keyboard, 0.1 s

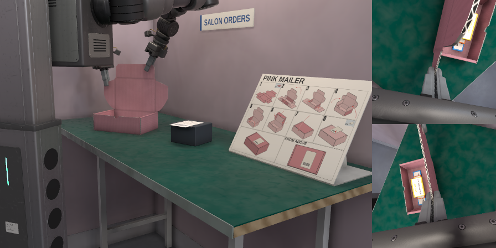R -172 71 1726, -45 88 15, 39 4 92, 2. L -374 145 1810, 19 97 -13, -39 -4 -92, 2. Base. Camera 338, 0 18 98, 100 0 0

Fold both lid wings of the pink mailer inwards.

R> i1 l1 x2 L> x2
